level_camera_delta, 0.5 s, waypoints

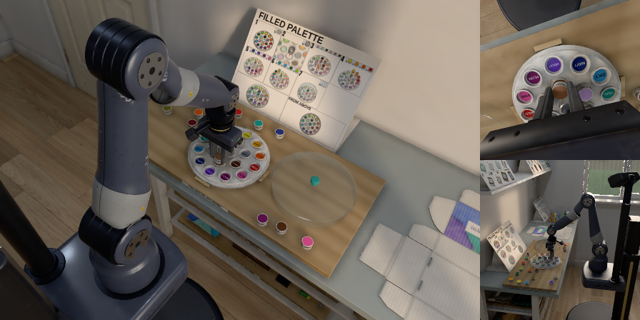R -11 801 689, -1 100 1, -81 -1 58, 26. Base. Camera 867, 4 76 65, 100 -6 0

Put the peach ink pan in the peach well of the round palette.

R499509501500500500474 B500500500
